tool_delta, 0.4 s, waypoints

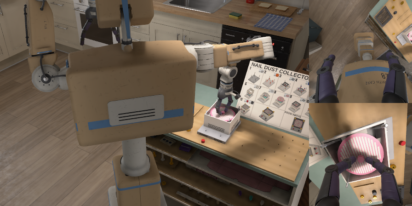R 331 1039 1442, 0 100 0, -80 0 -60, 22, tips 0 -19 146, 0 20 146. L -235 589 1330, 0 100 0, 97 0 22, 126, tips 0 75 146, 0 -74 147. Base. Camera 1148, -1 56 83, 100 2 0

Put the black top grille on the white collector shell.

R497501470500500500508t500495500i500503500 B500500500
